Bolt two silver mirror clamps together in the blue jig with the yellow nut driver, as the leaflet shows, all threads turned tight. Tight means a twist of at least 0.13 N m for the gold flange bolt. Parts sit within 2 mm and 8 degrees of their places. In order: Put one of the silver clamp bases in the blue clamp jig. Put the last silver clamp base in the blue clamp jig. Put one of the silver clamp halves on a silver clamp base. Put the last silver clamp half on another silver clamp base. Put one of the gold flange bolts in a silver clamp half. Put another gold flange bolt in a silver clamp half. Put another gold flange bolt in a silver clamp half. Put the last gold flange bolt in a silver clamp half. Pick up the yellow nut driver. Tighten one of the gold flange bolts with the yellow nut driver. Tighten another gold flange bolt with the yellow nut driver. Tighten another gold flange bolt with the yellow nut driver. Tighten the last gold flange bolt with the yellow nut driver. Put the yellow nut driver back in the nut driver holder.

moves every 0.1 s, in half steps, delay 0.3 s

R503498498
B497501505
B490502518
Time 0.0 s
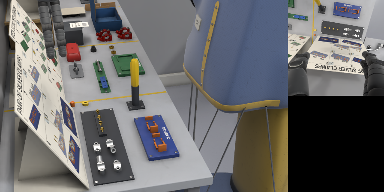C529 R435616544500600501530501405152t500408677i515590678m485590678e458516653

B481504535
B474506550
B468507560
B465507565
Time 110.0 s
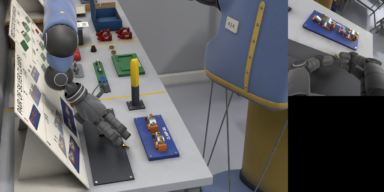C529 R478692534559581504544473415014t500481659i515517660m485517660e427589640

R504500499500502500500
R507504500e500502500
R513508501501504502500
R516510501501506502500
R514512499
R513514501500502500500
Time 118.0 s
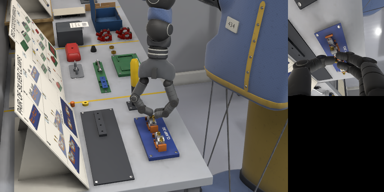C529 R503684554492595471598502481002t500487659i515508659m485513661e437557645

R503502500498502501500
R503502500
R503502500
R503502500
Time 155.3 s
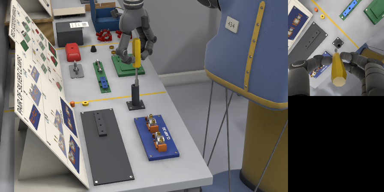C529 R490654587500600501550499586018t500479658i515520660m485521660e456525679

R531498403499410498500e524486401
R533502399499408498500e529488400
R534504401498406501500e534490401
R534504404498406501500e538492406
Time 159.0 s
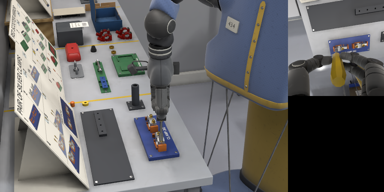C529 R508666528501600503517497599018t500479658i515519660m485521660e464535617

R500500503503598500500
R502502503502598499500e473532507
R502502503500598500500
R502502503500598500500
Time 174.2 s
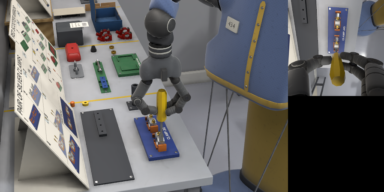C529 R508666528500600500600500503018t500479658i515519660m485520660e460538619

R504500502502598499500e483526497
R504500499501598502500
R504500499501596502500
R504502499500596500500e483528497
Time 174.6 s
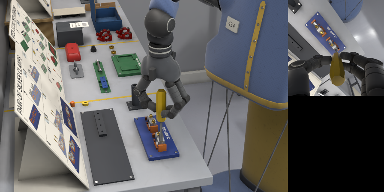C529 R508666529501600500576500435018t500479658i515519660m485520660e455544619

R503500500502596499500
R504500502502594499500e488524497
R504502499500594500500
R504502499501580502500
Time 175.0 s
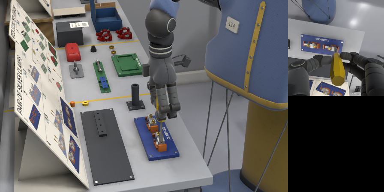C529 R508666528500600500523500403018t500479658i515519660m485520660e453548618

R503500500503544500500
hold
R503500500500502500500
hold
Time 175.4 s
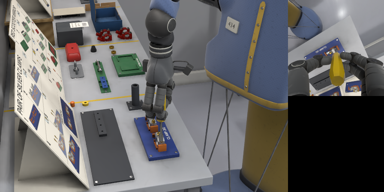C529 R508666528500600500461500408018t500479658i515519660m485520660e450553617

hold
R503500500500494500500t500502499i500498499m500498499
R503500500500490500500t500501500i500499500m500499500
R503500500500484500500t500499500i500501500m500501500e504494499
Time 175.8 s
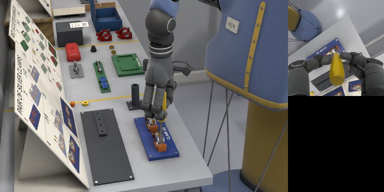C529 R508666529500600500460500409019t500479658i515519660m485520660e450553617

R502500499500472500500t500497500i500503500m500503500
R502500499500444500500t500496500i500504500m500504500
R502500499500418500500t500496500i500504500m500504500e510484500
R502498499498406501500i500504500m500503500
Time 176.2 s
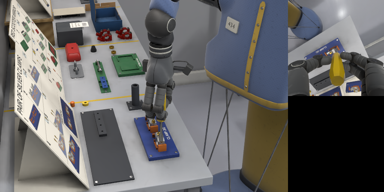C529 R508666529500600500468500405020t500478658i515520660m485520660e450553618

R503496500498402501500
R501496502500402500500e514478502
R500496500500404500500m500501500
R502496496498404501500t500500501e516476501
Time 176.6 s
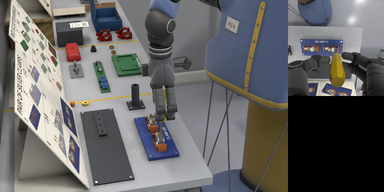C529 R508666529500600500536500407029t500474658i515525660m485525660e453548618

R500498497498402501500
R502498499498402501500e516478501
R502498499500404500500
R503496498500404500500e518476502
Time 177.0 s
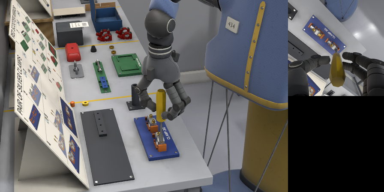C529 R508666528500600500584500446030t500473658i515526660m485525660e456544618

R503498498500404500500
R503498500498402501500
R503496498498402501500e518476502
R502498499498404501500
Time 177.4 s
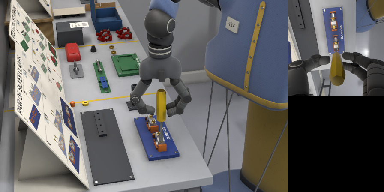C529 R508666528500600501597500525030t500473659i515526660m485526660e461537619

R504498499500404500500e522476499
R504498499500404500500
R504496499498402501500e523476501
R503498500498402501500
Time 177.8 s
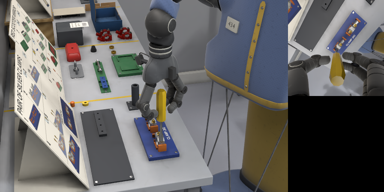C529 R508666528500600500556500583030t500473659i515526660m485526660e466531619

R504498499500402500500e523478501
R503498500500400500500
R504496499500400500500e526476501
R503496500500400500500
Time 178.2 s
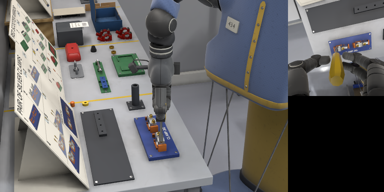C529 R508666528500600500486500599030t500473659i515526660m485526660e471526619

R503498500497398500500e527476500
R503498500497398500500
R504496502500400500500
R503498500500400500500
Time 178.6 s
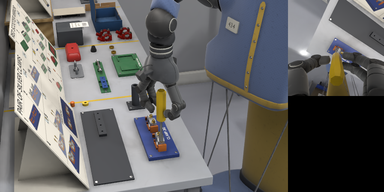C529 R508666528500600500422500562030t500473659i515526660m485526660e478520619

R503498500498398501500t500501500i500499500m500499500e534476495
R503498500498398501500t500505500i500495500m500495500
R503496500500400500500
R501498502500416500500t500504500i500495500m500495500
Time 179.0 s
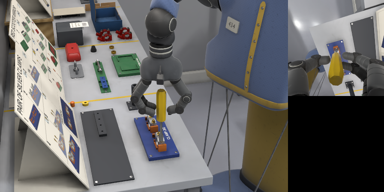C529 R508666528500600500400500492030t500474659i515526660m485526660e485515618

R500498500500456500500t500503500i500496500m500496500e516492498
R502498499500496500500t500498500i500499500m500499500
R502498499500524500500t500500498i500499499m500499499
R503498500500546500500t500502498i500498499m500498499
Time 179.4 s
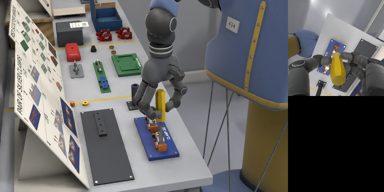C529 R508666528500600500421500439020t500478659i515521660m485521660e491511618

R504500499500574500500t500504497i500497498m500497498e470518499
R503500498500592500500i500498499
R503498498500600500500t500504499i500496499m500496499
R504498499500600500500e464528501
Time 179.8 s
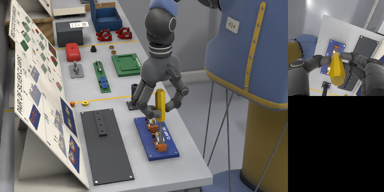C529 R508666528500600500408500460020t500478658i515520660m485520660e489512618

R502498499502600499500
R503498498502600499500e469528498
R503500498501600502500t500504498
R504500499501600502500
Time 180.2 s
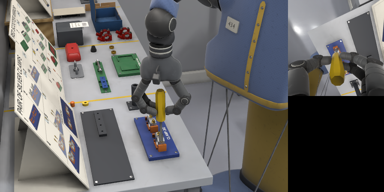C529 R508666528500600500409501541019t500478658i515519660m485519660e479519619

R502500499500600500500e467530499
R500500500502600499500
R502500499502600499500e472528498
R502500499500602500500
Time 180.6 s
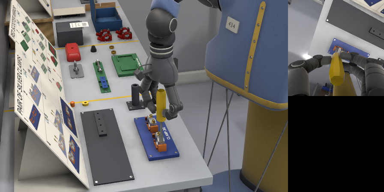C529 R508666528500600500453500588019t500478658i515519660m485519660e474523619

R503500500501600502500
R503500500501600502500e475528496
R503500500500600500500
R503500500500600500500e476528500
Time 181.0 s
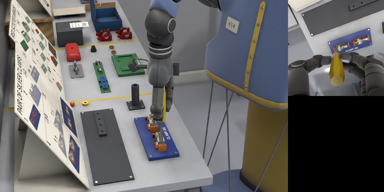C529 R508666528500600500535500594019t500478658i515519660m485519660e467530619

R503500500502600499500
R503500500503600500500e479528495
R502500499501598502500
R503500500501598502500e479526498
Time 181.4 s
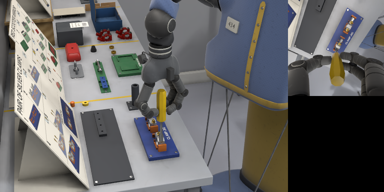C529 R508666528500600500589500545018t500478658i515519660m485519660e462536619

R503500500500596500500
R503500500500596500500e482526498
R503500500501596502500
R503500500501596502500e484526495
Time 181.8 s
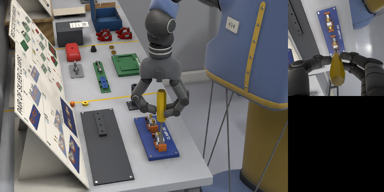C529 R508666528500600500597500474018t500478658i515519660m485519660e457542619

R503500500500596500500
R503500500502596499500e483526497
R506500501502596499500
R506500501501596502500e488524494
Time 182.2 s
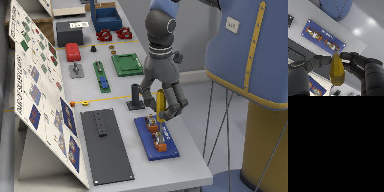C529 R508666528500600500555500417018t500478658i515519660m485519660e454547618

R504500499501596502500
R504500499502592499500e489522495
R503500500502560499500
R503500500500522500500
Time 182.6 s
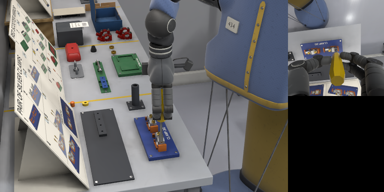C529 R508666528500600500487500401018t500478658i515519660m485519660e451552617

hold
hold
R504500499501494502500t500502500i500498499m500498499e506492498
R504500499501490502500t500501500i500499500m500499500e513478501
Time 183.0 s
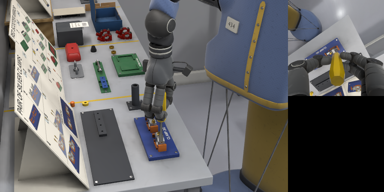C529 R508666529500600500460500408019t500478658i515519660m485519660e450553618

R503500500500484500500t500499500i500501500m500501500e518468504
R500500500500474500500t500497500i500503500m500503500
R502500499500446500500t500496500i500504500m500505500e511482502
R502498499500418500500t500496500i500504500
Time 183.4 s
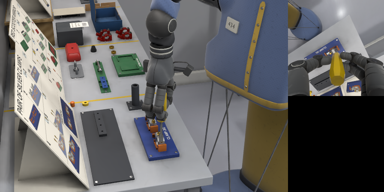C529 R508666529500600500466500406019t500478658i515520660m485520660e453548618

R502496499500408500500i500504500m500504500e512478503
R502496499500410500500m500502500
R502496499500410500500
R502498499500408500500e501498502
